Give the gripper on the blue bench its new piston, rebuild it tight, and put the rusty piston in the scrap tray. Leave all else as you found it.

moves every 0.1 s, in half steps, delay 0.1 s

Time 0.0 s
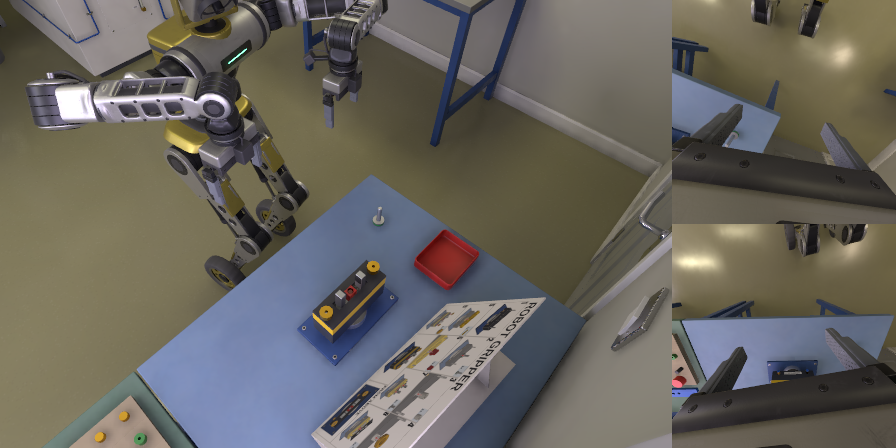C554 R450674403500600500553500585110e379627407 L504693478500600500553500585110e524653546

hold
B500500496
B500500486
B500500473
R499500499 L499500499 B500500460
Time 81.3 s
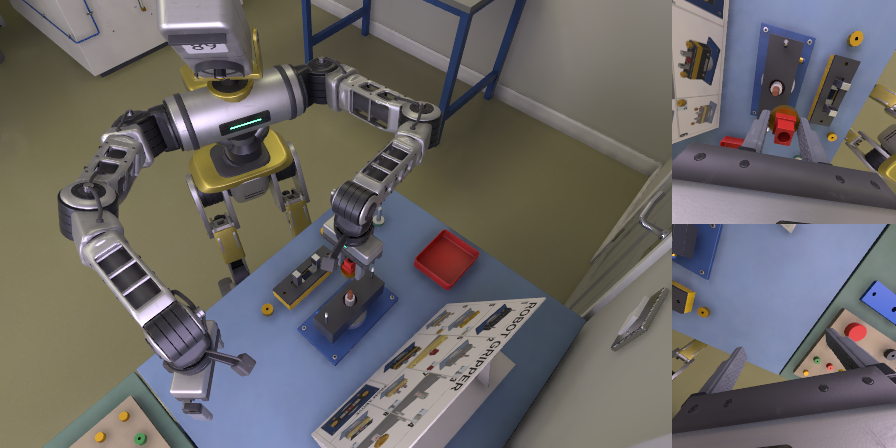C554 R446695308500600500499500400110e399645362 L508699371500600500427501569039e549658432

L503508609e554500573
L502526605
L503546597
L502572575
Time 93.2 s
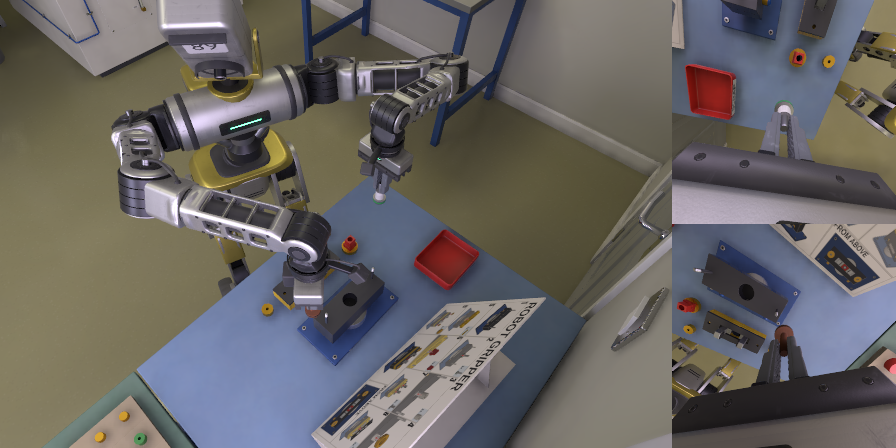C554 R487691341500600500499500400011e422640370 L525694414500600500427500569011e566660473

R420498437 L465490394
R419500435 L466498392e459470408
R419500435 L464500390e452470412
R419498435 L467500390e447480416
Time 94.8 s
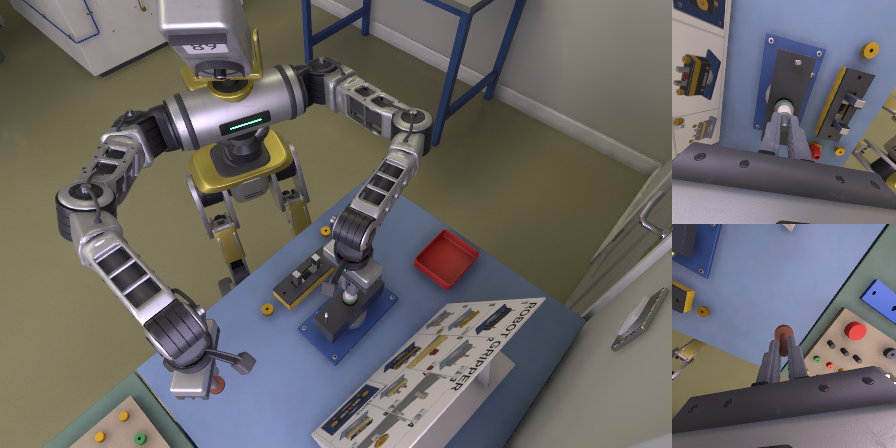C554 R446695308500600500499500400011e398645362 L508708358500600500427500569011e539659423

hold
L500508500
L500516500
L500520500
L500520500
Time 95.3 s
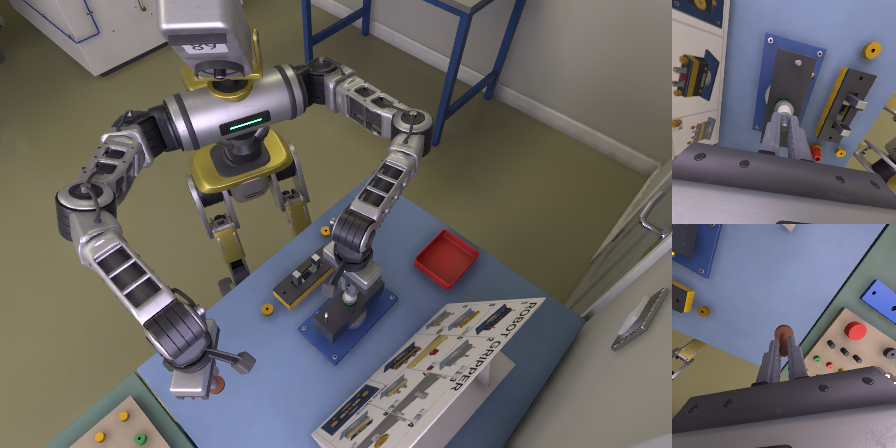C554 R446695308500600500499500400011e398645362 L507710358500600500427500569011e540660423

L500520500
L500518500
L501516501
L501512501
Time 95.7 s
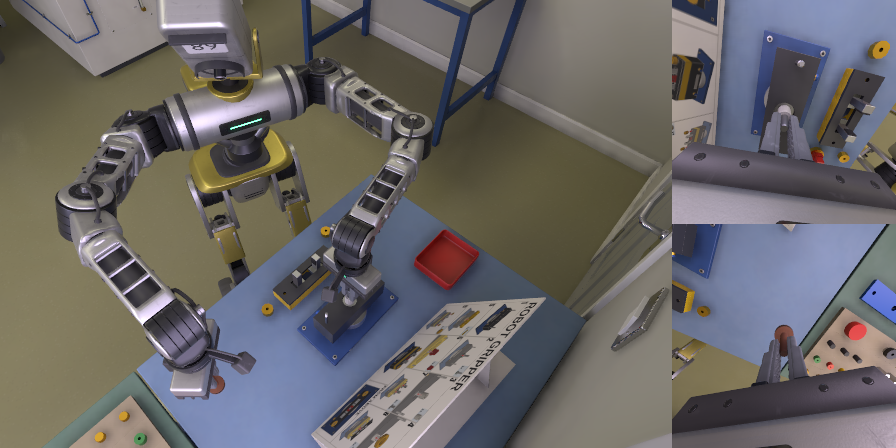C554 R446695308500600500499500400011e398645362 L508714358500600500427500569011e540662423

L500506500
hold
hold
L500500500500500500515
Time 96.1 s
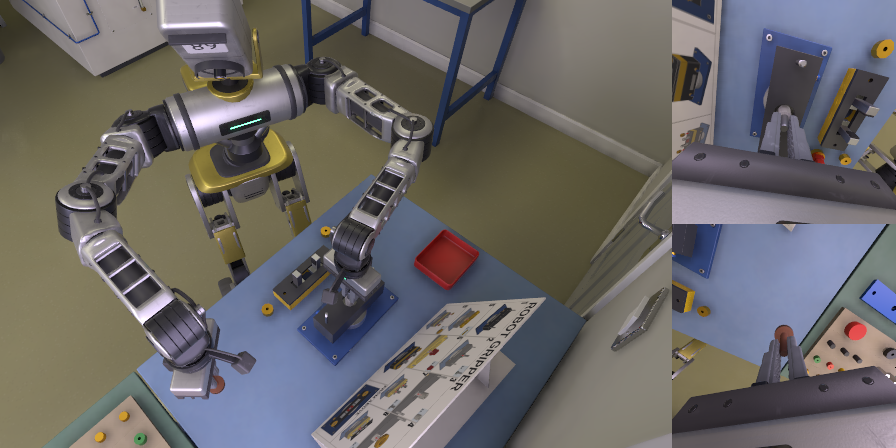C554 R446695308500600500499500400011e398645362 L508716358500600500427500569011e540663423

hold
hold
hold
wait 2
L500482500
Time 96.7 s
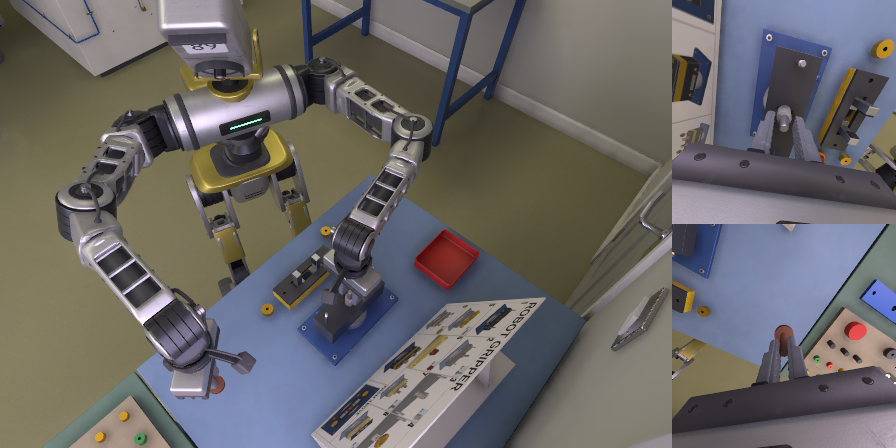C554 R446695308500600500499500400011e398645362 L508716358500600500427500569026e540663423

L500450500
L500430516
L500428543
L503446572500500500532
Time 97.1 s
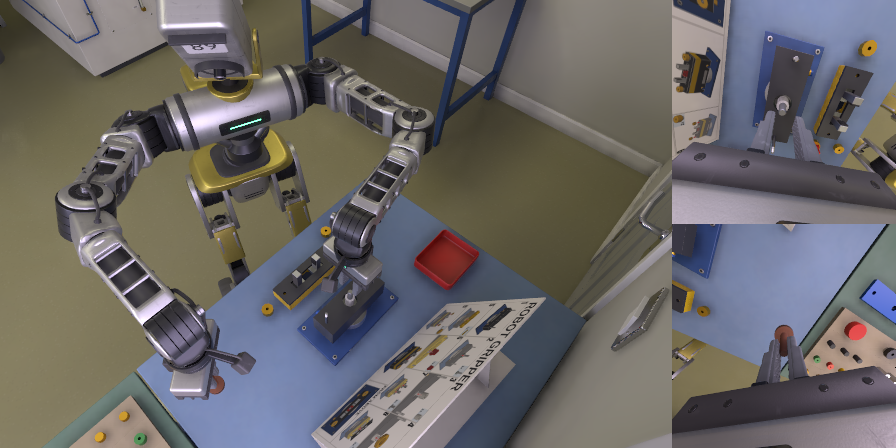C554 R446695308500600500499500400011e398645362 L508703362500600500427500569026e542657426

L504474595
L505498608
L503508612
L502522608e549508571
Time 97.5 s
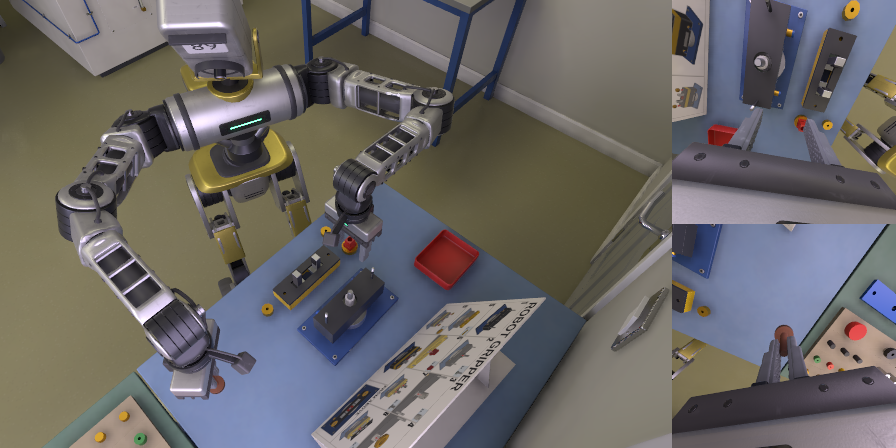C554 R446695308500600500499500400011e398645362 L508700381500600499427501569058e551656436

L504544601e542514569
L502570581
L501592555
L499592533
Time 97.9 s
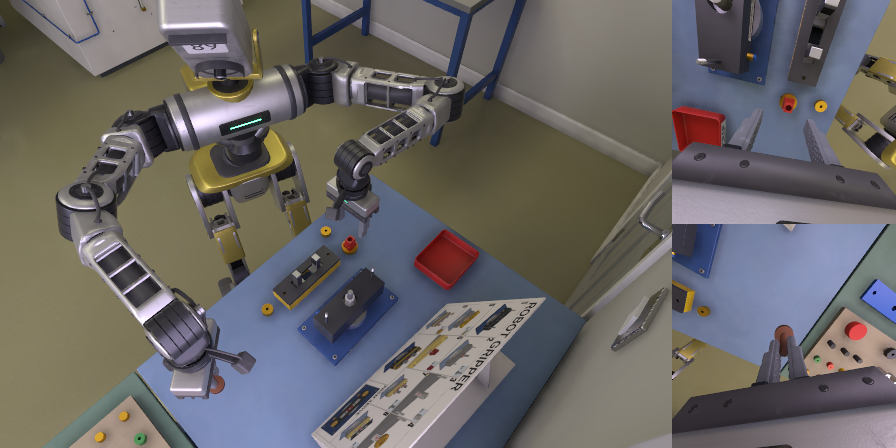C554 R446695308500600500499500400011e398645362 L509714401500600499427501569058e561662451

L500576516
L501548504
L500520500
L500504500
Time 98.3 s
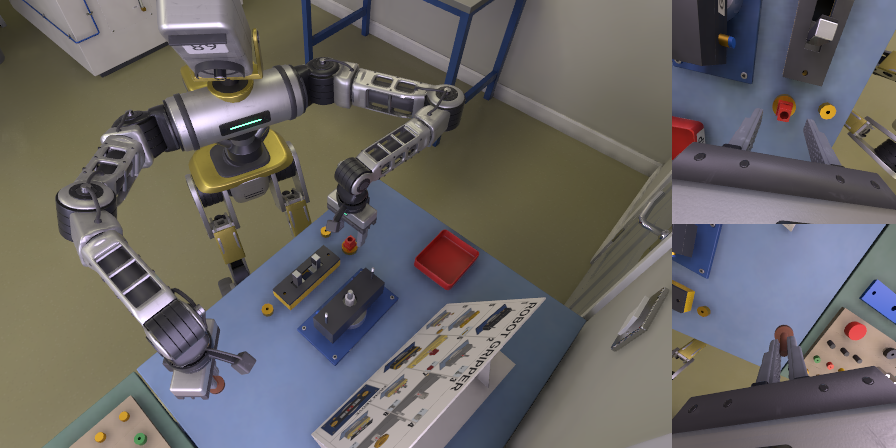C554 R446695308500600500499500400011e398645362 L509725403500600500427500569058e562667452

hold
hold
L500520500
L500538500
L500546500
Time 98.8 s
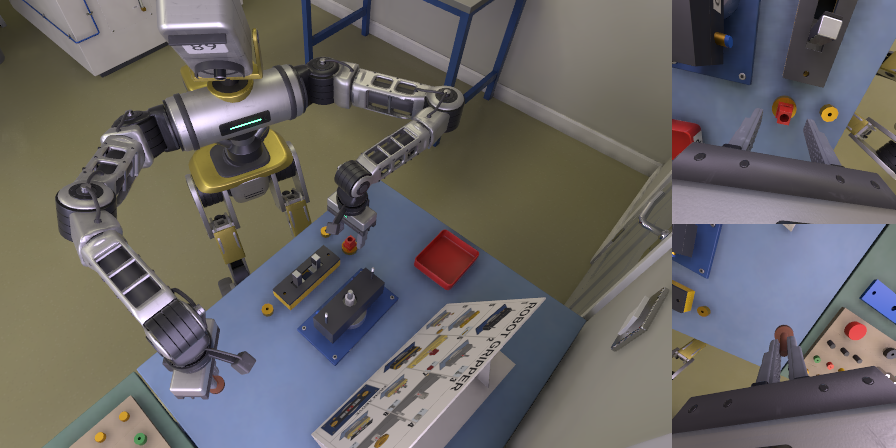C554 R446695308500600500499500400011e398645362 L509729403500600500427500569058e562668452

L500544500
L499538501
L499528501
L500514500
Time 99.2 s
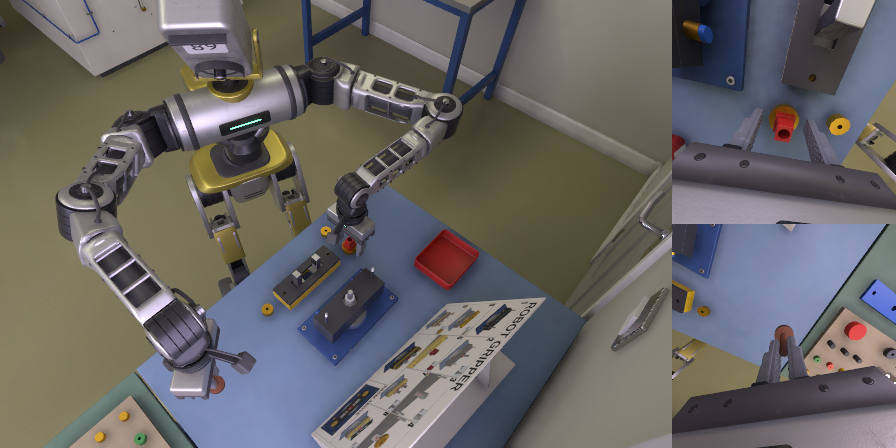C554 R446695308500600500499500400011e398645362 L509738404500600500427500569058e562673452

L500504500500500500475
hold
L500500500
hold
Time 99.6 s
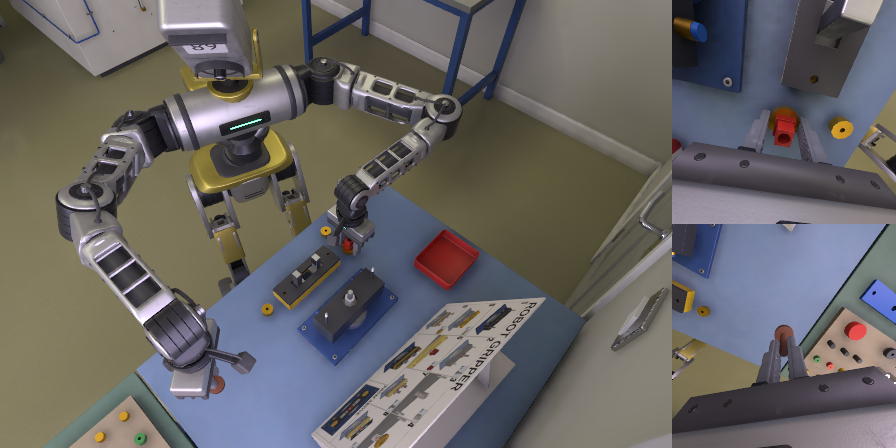C554 R446695308500600500499500400011e398645362 L509738404500600500427500569039e562673452

hold
L500500500500500500493
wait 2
L500482500
L500464500
L500450500
Re500498500 L500440500e503466503
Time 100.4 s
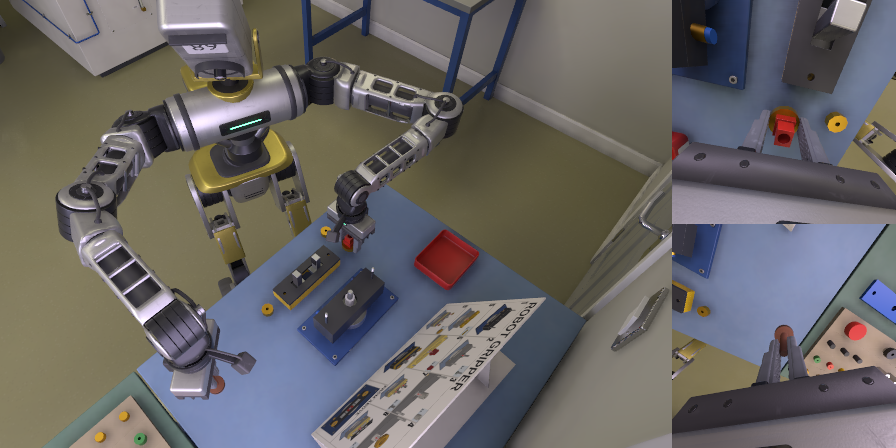C554 R446695308500600500499500400011e398645362 L509732403500600500427500569039e562671452

L501422499e500454503
L500404494
L498396480
L497400463
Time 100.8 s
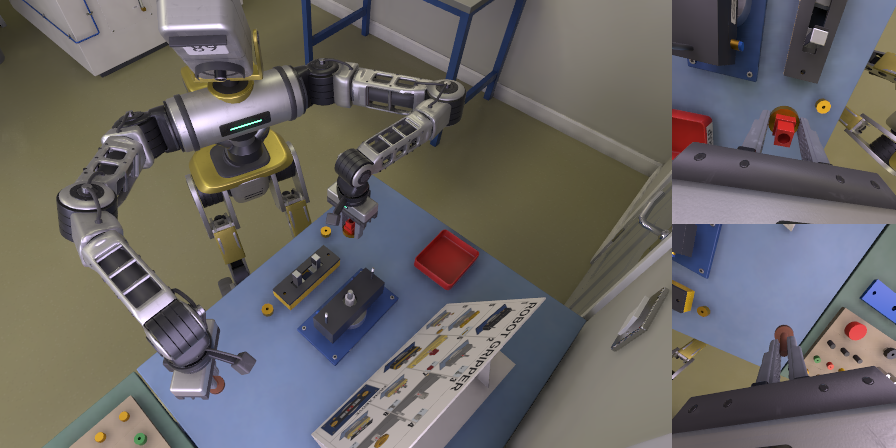C554 R446695308500600500499500400011e398646362 L509713402500600500427500569039e561661452

L498420438
L497440415
L496466399
L495484392
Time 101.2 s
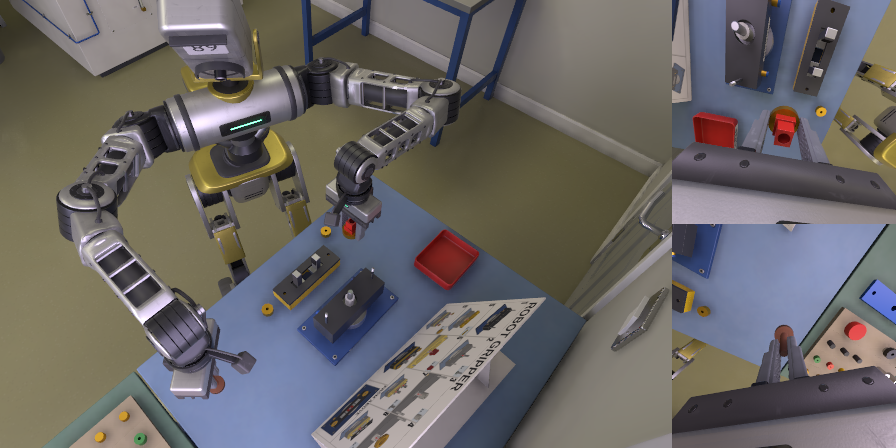C554 R446695308500600500499500400011e398646362 L508700388500600501427499569039e556656444

L496498389497502500500
L498504392
L500524412
L498542438499500499500
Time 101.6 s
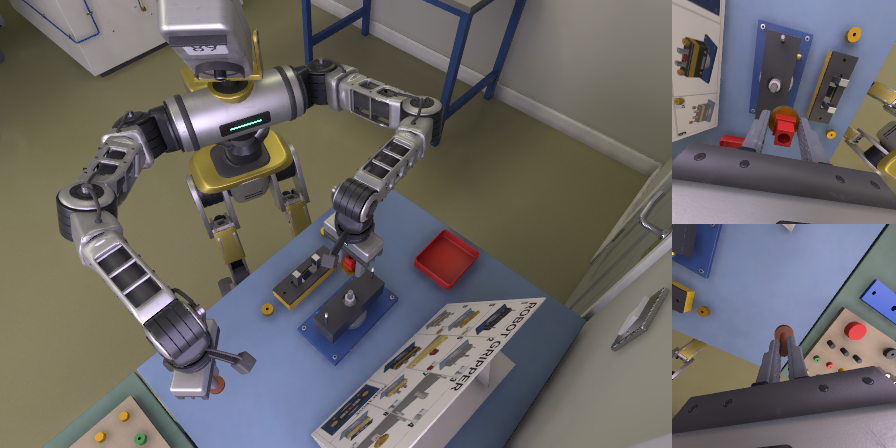C554 R446695308500600500499500400011e398646362 L508699365499600501428499569039e544655428

L501544467
L501532489
L501518499
hold
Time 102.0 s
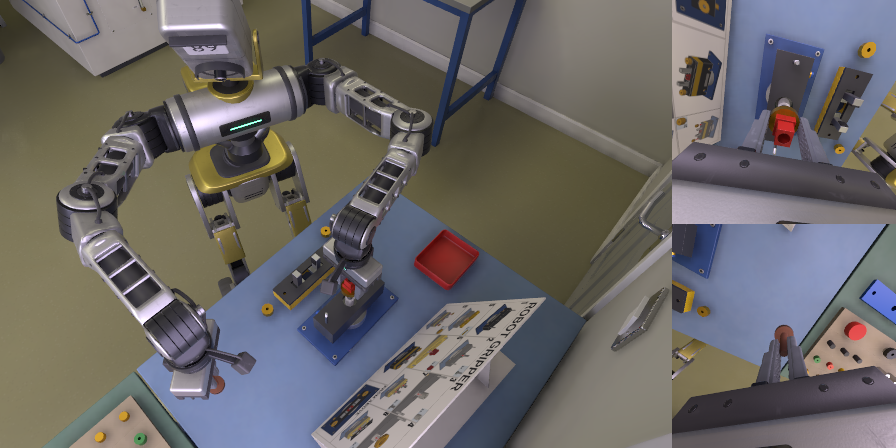C554 R446695308500600500499500400011e398646362 L507707358500600500428500570039e539659423

hold
hold
L500510500
L500520500500498500500
L499524501
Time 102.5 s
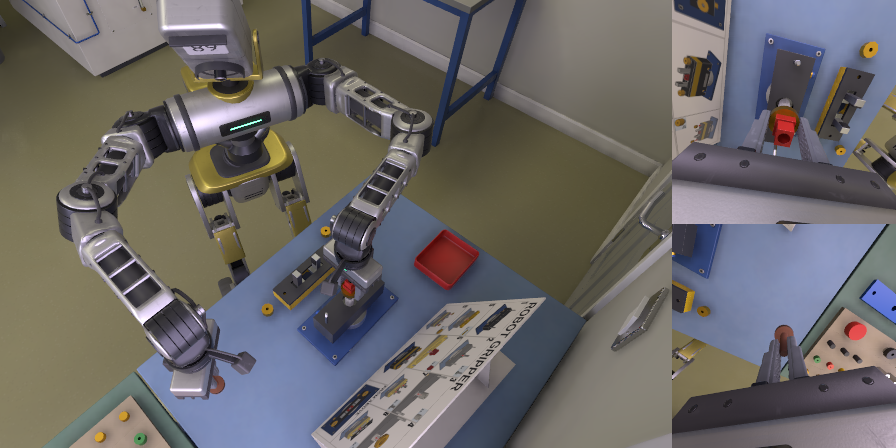C554 R446695308500600500499500400011e398646362 L508708358500600500428500569039e539660423

L499524501
L501522501
L500522500
L500524500
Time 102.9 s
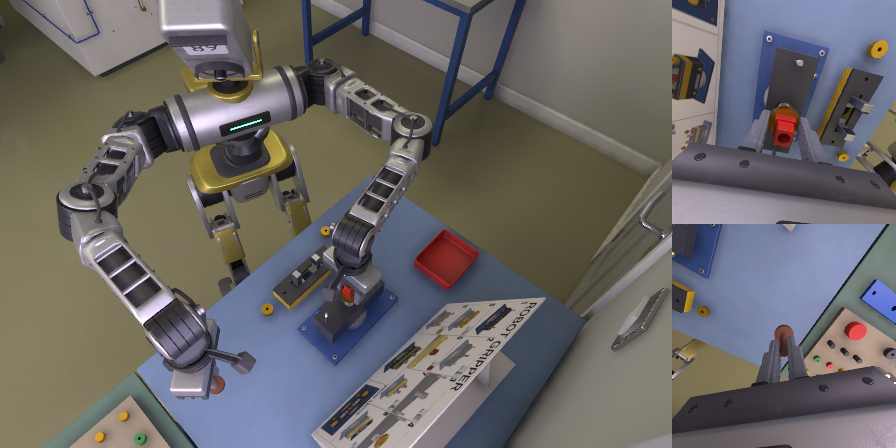C554 R446695308500600500499500400011e398646362 L508714358500600500428500569039e540663423

L500524500
L500518500
L500514500
hold
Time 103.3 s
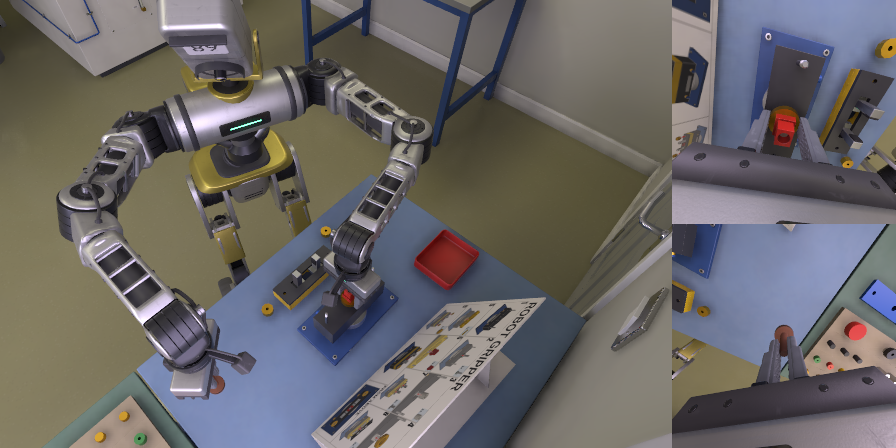C554 R446695308500600500499500400011e398646362 L508719358500600500427500569039e540665423

hold
hold
L500502500500500500513
hold
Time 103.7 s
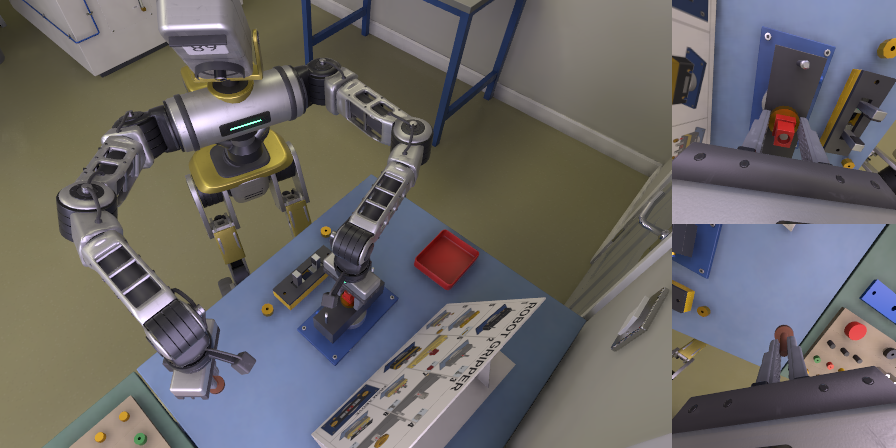C554 R446695308500600500499500400011e398646362 L508720358500600500427500569052e540665423

L500500500
hold
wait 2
L500490500
L500472500
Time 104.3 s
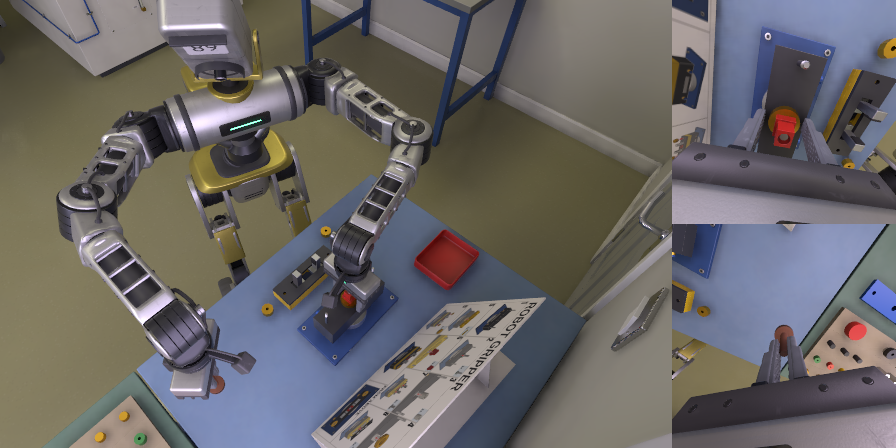C554 R446695308500600500499500400011e398646362 L508720358500600500427500569052e540665423

L499454501
L499440501e497464503
L491432511
L473432527
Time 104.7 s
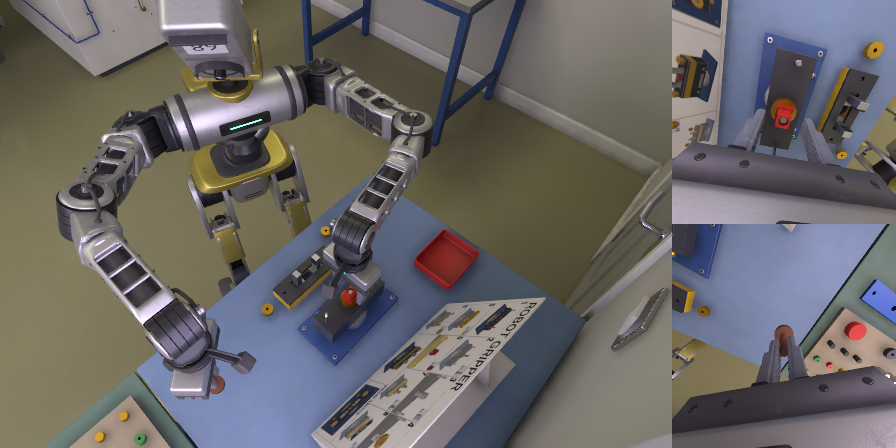C554 R446695308500600500499500400011e398645362 L507709359500600500427500569052e540660423

L452448545500500500530
L435476560
L426506568
L428528566
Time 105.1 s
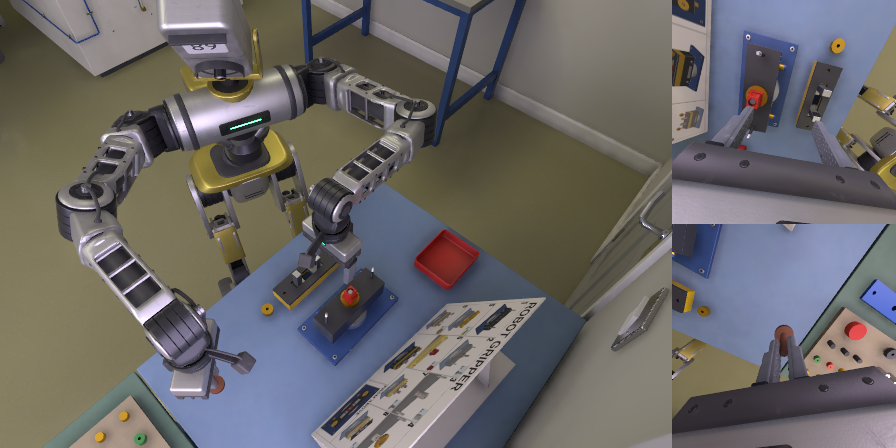C554 R446695308500600500499500400011e398645362 L494701371500600499428501569082e541654425

L438552557
L453576544
L471580528
L486566515
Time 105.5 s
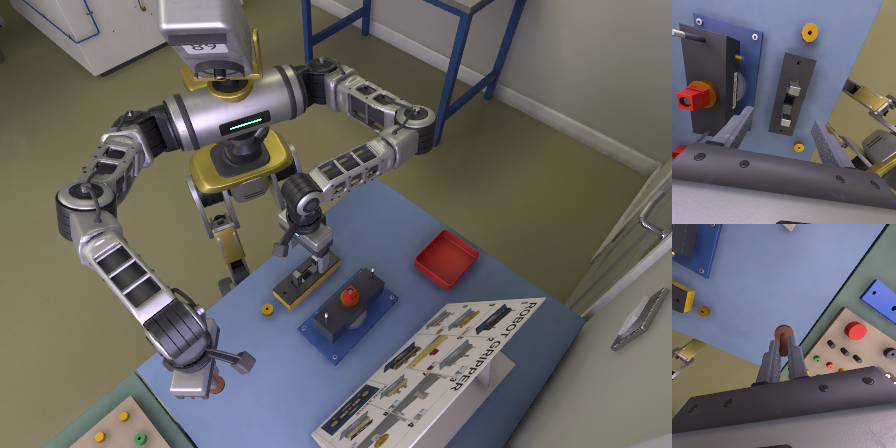C554 R446695308500600500499500400011e398645362 L484715381500600500427501569082e541661424

L494542505
L499518501
L500504500
hold
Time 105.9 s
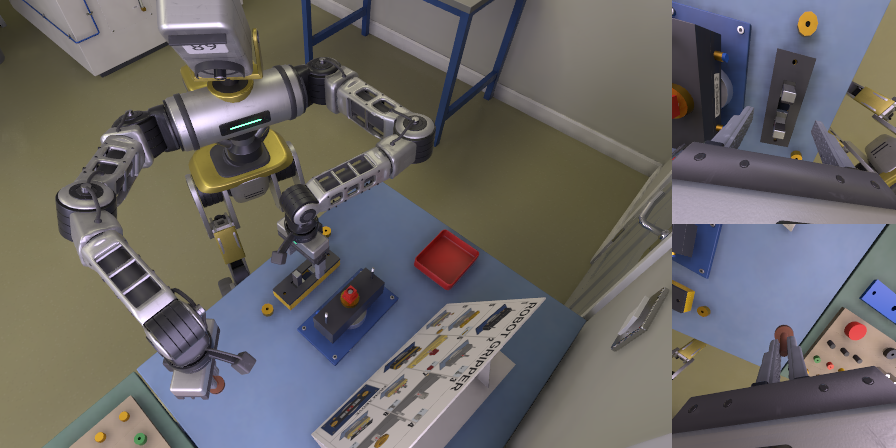C554 R446695308500600500499500400011e398645362 L483721382500600500427500569082e541663424

hold
L501520499
L501540499
L500548500
L500546500
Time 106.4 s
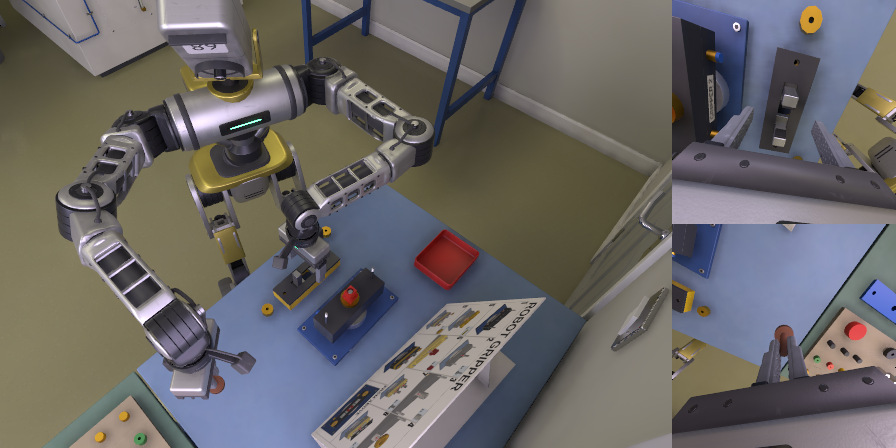C554 R446695308500600500499500400011e398645362 L483727381500600500427500569082e541667424

L500546500
L500546500
L500540500
L500530500
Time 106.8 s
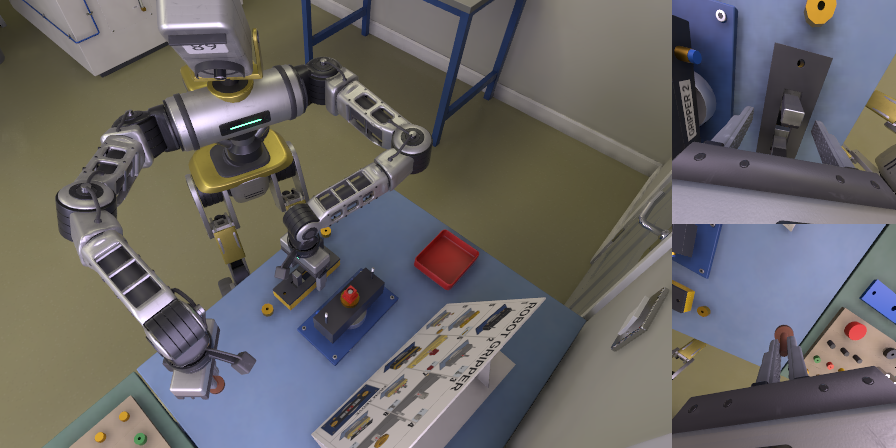C554 R446695308500600500499500400011e398645362 L483737381500600500427500569082e541672423

L500516503
L500504500500500500463
hold
hold
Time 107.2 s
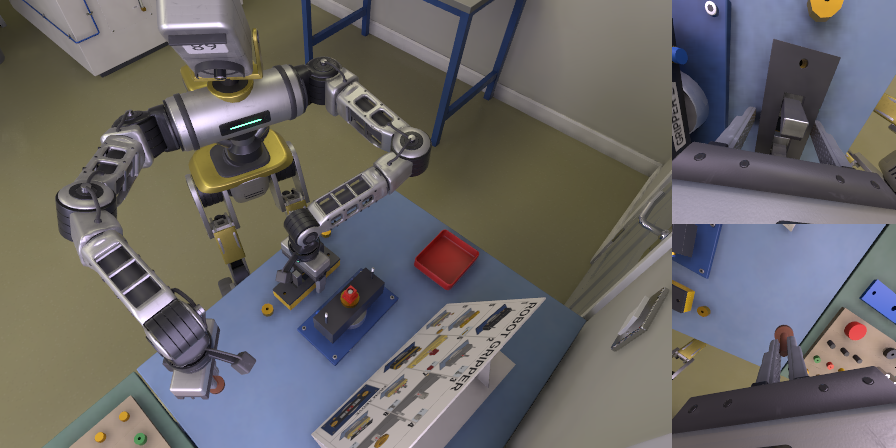C554 R446695308500600500499500400011e398645362 L483739381500600500427500569061e541673423

hold
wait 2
L500478500
L500454500e504470502
Re500498500 L499432499e504458502
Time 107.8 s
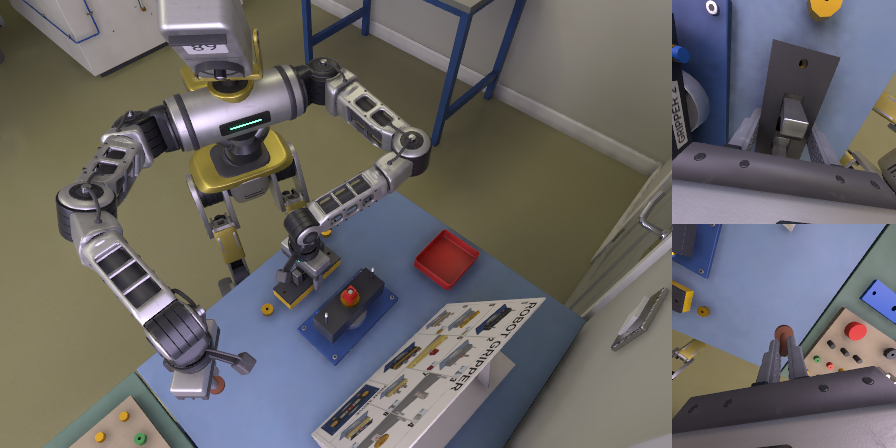C554 R446695308500600500499500400011e398645362 L483737381500600501427500569058e541673423

L499420501
L500410500
L502402496
L509400489
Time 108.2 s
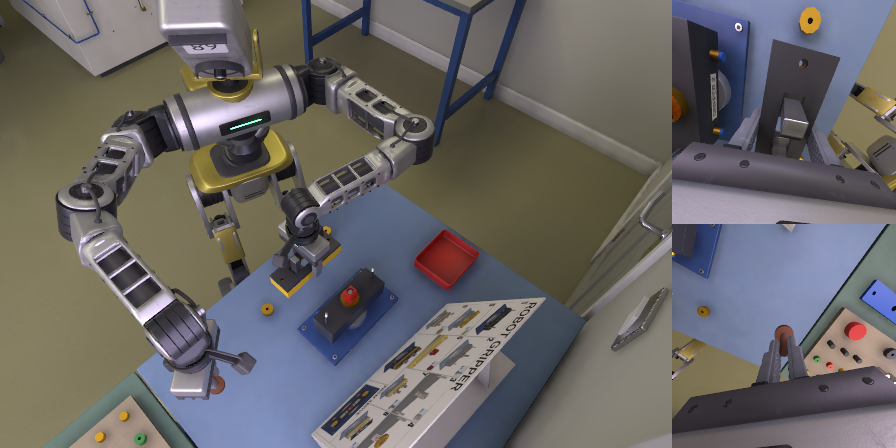C554 R446695308500600500499500400011e398645362 L483720381500600500428500569058e541664424

L521402481
L537414467
L551430452
L563452442
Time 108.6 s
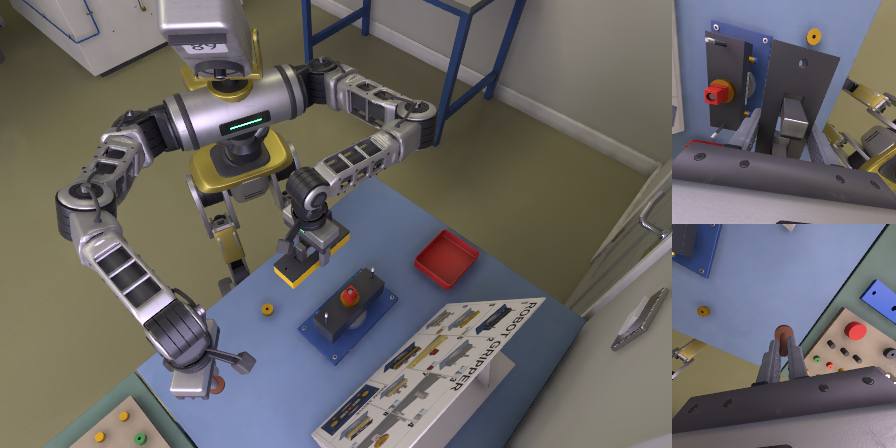C554 R446695308500600500499500400011e398645362 L491700374500600501428500569058e541654425

L569474436
L569498436
L563516442
L541530461
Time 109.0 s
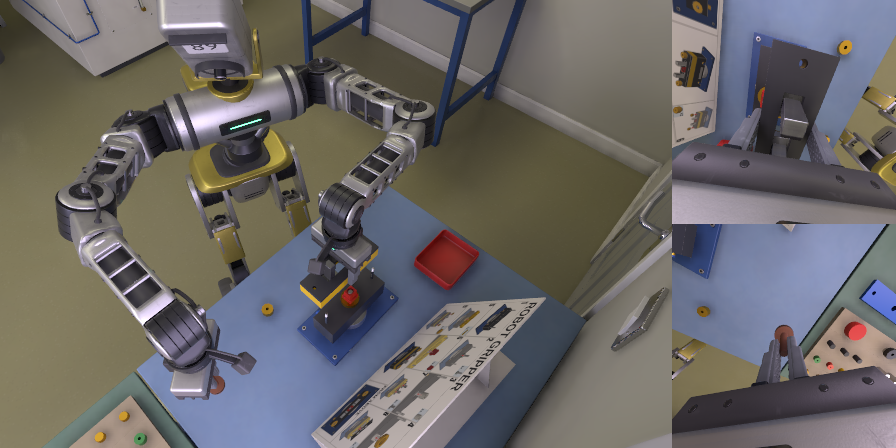C554 R446695308500600500499500400011e398645362 L504699362500600501428499569058e540654424

L518534484
L503522497
L500504500
hold
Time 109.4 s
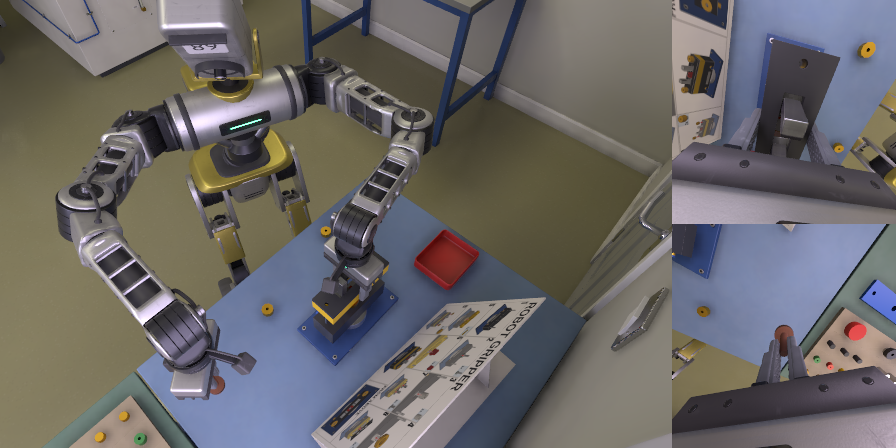C554 R446695308500600500499500400011e398645362 L508706359500600500427500569058e539658423

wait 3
L499492501
L497490503
hold
L499492501
hold
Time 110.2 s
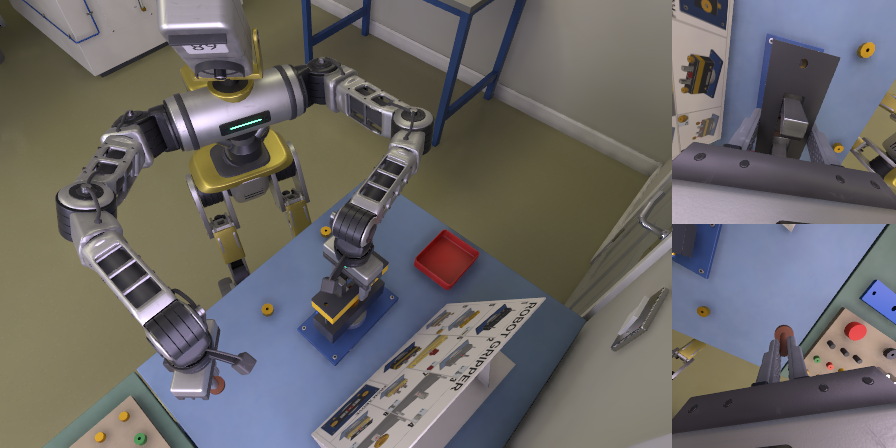C554 R446695308500600500499500400011e398645362 L508705359500600500427500569058e539658423

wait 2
L500494500
L500498500
L499506501
L500512503
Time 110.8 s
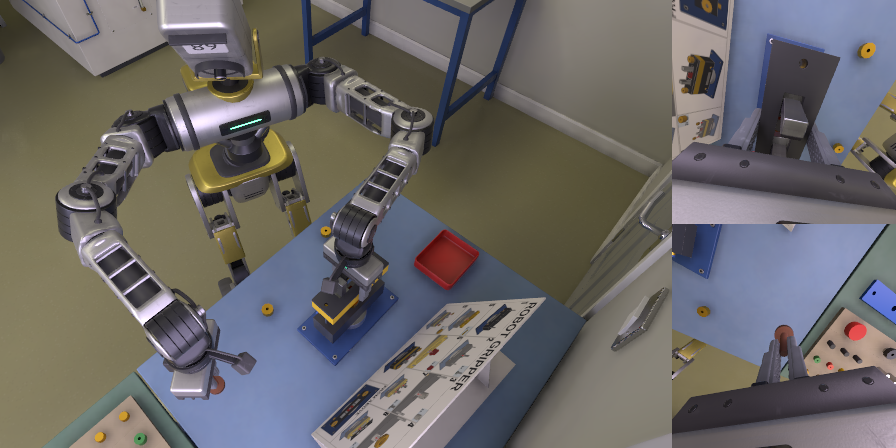C554 R446695308500600500499500400011e398645362 L508706358500600500427500569058e539658423

L501510501
L500506500
L499500501
L499496501
